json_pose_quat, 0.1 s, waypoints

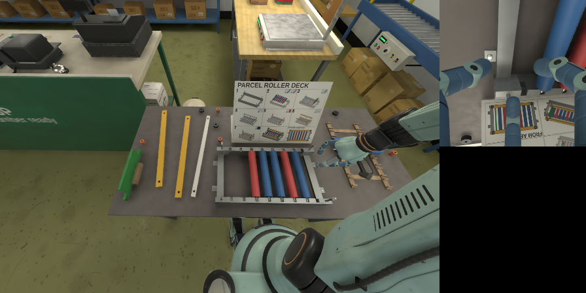R 293 -207 105, 8 19 -98, 40 89 20, 52, tips 0 -34 147, 29 17 147, -29 17 147. Base. Head 1 60. Camera 40 211 645, 50 1 -87, 2 -100 0
{"arm": {"position": [0.293, -0.207, 0.105], "rotation": [0.020, 0.207, 0.973, 0.101], "gripper": 0.052, "thumb": [0.000, -0.034, 0.147], "index": [0.029, 0.017, 0.147], "middle": [-0.029, 0.017, 0.147]}, "base": [0.000, 0.000, 0.000], "head": [0.017, 1.050]}

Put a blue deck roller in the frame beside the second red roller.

{"arm": {"position": [0.313, -0.255, 0.108], "rotation": [0.033, 0.321, 0.942, 0.096], "index": [0.029, 0.017, 0.146], "middle": [-0.030, 0.017, 0.146]}, "base": [-0.001, 0.001, -0.001], "head": [0.015, 1.049]}
